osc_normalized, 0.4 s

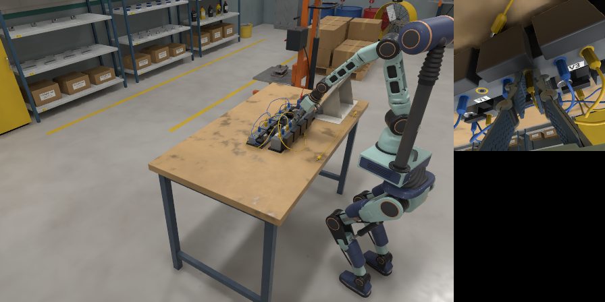R 522 142 100, 50 7 -86, -14 99 0, 13. Base. Camera -559 1472 944, 67 -51 -53, -62 -79 -2

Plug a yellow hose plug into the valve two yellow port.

[0.001, 0.005, -0.060, 0.000, 0.000, 0.000, 1.00, 0.000, 0.000, 0.000]
